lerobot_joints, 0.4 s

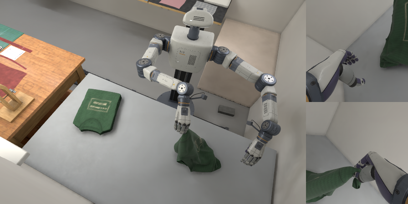R joints 100 5 -77 67 49 -70 54, 720 74 377, 34 6 -94, 92 18 34, 1, tips 14 35 125, 21 52 126, 3 52 126, -13 48 122, -28 49 109. L joints 92 62 -93 63 110 -46 -26, 689 473 202, 16 -5 -99, -93 33 -17, 64, tips 15 -7 124, 21 -86 125, 4 -87 126, -12 -87 122, -28 -89 109. Torso joints 670. Base. Camera 1175 -4 1299, -53 -12 -84, -27 96 4
{"right_j1.pos": 99.9, "right_j2.pos": 5.4, "right_j3.pos": -77.4, "right_j4.pos": 67.0, "right_j5.pos": 49.1, "right_j6.pos": -70.0, "right_j7.pos": 53.7, "right_grip.pos": 2, "right_thumb_x.pos": 13.8, "right_thumb_y.pos": 35.5, "right_thumb_z.pos": 124.9, "right_index_x.pos": 21.4, "right_index_y.pos": 51.5, "right_index_z.pos": 126.0, "right_middle_x.pos": 2.6, "right_middle_y.pos": 52.3, "right_middle_z.pos": 126.3, "right_ring_x.pos": -12.6, "right_ring_y.pos": 47.5, "right_ring_z.pos": 122.2, "right_little_x.pos": -27.5, "right_little_y.pos": 49.0, "right_little_z.pos": 109.2, "left_j1.pos": 92.2, "left_j2.pos": 62.4, "left_j3.pos": -92.6, "left_j4.pos": 63.3, "left_j5.pos": 110.0, "left_j6.pos": -46.3, "left_j7.pos": -26.4, "left_grip.pos": 67, "left_thumb_x.pos": 14.8, "left_thumb_y.pos": -7.1, "left_thumb_z.pos": 124.5, "left_index_x.pos": 20.9, "left_index_y.pos": -86.2, "left_index_z.pos": 125.2, "left_middle_x.pos": 4.1, "left_middle_y.pos": -86.7, "left_middle_z.pos": 125.6, "left_ring_x.pos": -12.5, "left_ring_y.pos": -86.9, "left_ring_z.pos": 121.7, "left_little_x.pos": -27.7, "left_little_y.pos": -88.7, "left_little_z.pos": 108.9, "t1.pos": 670.4, "forward.pos": 0.0, "left.pos": 0.0, "turn_left.pos": 0.0}

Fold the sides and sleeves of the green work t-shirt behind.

{"right_j1.pos": 103.8, "right_j2.pos": 4.9, "right_j3.pos": -74.6, "right_j4.pos": 65.9, "right_j5.pos": 49.4, "right_j6.pos": -71.8, "right_j7.pos": 52.2, "right_grip.pos": 0, "right_thumb_x.pos": 20.7, "right_thumb_y.pos": 79.1, "right_thumb_z.pos": 100.6, "right_index_x.pos": 18.3, "right_index_y.pos": 26.2, "right_index_z.pos": 113.2, "right_middle_x.pos": 4.8, "right_middle_y.pos": 38.5, "right_middle_z.pos": 119.1, "right_ring_x.pos": -12.5, "right_ring_y.pos": 47.0, "right_ring_z.pos": 122.0, "right_little_x.pos": -27.4, "right_little_y.pos": 49.0, "right_little_z.pos": 109.2, "left_j1.pos": 92.2, "left_j2.pos": 62.4, "left_j3.pos": -92.6, "left_j4.pos": 63.3, "left_j5.pos": 110.0, "left_j6.pos": -46.2, "left_j7.pos": -26.4, "left_grip.pos": 67, "left_thumb_x.pos": 14.8, "left_thumb_y.pos": -6.4, "left_thumb_z.pos": 124.0, "left_index_x.pos": 20.7, "left_index_y.pos": -86.0, "left_index_z.pos": 124.9, "left_middle_x.pos": 4.3, "left_middle_y.pos": -87.5, "left_middle_z.pos": 125.1, "left_ring_x.pos": -12.4, "left_ring_y.pos": -86.9, "left_ring_z.pos": 121.8, "left_little_x.pos": -27.9, "left_little_y.pos": -88.6, "left_little_z.pos": 108.8, "t1.pos": 670.6, "forward.pos": 0.0, "left.pos": -0.1, "turn_left.pos": 0.0}
